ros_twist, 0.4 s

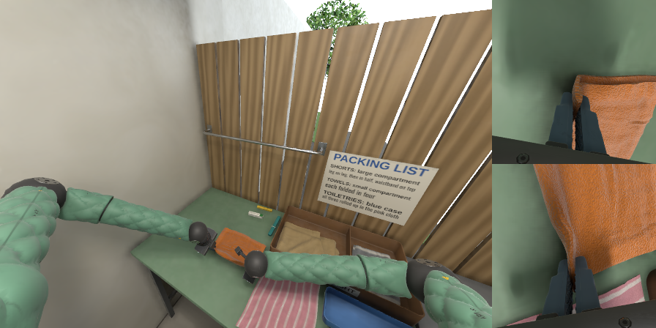R 603 115 33, 41 16 -90, 90 -23 37, 6. L 659 336 33, 36 -9 -93, 90 -23 37, 5. Base. Camera 153 28 819, 86 22 -46, 25 -97 0

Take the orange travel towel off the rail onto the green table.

right_twist: {linear: {x: -0.002, y: 0.002, z: -0.001}, angular: {x: 0.00, y: 0.00, z: 0.00}}
right_gripper: {position: 0.030}
left_twist: {linear: {x: 0.000, y: -0.002, z: 0.000}, angular: {x: 0.00, y: -0.02, z: 0.00}}
left_gripper: {position: 0.030}
cmd_vel: {linear: {x: 0.000, y: 0.000}, angular: {z: 0.000}}
